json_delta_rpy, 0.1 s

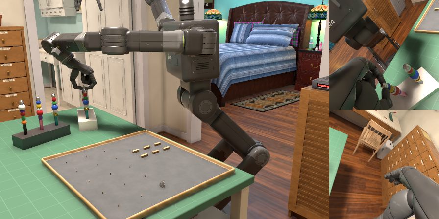R 418 -371 478, 0 0 -100, 100 0 0, 96, tips 15 -12 123, 21 106 124, 4 106 125, -13 107 122, -28 104 102. L 476 43 141, 0 -1 -100, 100 -7 0, 2, tips 19 -34 106, 19 -57 108, 6 -45 63, -10 -42 57, -22 -42 51. Base. Camera 479 1350 423, -24 -93 -28, -97 26 -1

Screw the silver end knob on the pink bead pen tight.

{"left": {"grip": 0.00, "thumb": {"thumb_x": -0.2, "thumb_y": 1.5, "thumb_z": 1.4}, "index": {"index_x": -0.5, "index_y": -2.6, "index_z": 1.6}, "ring": {"ring_x": -0.3, "ring_y": -1.2, "ring_z": -0.3}}}
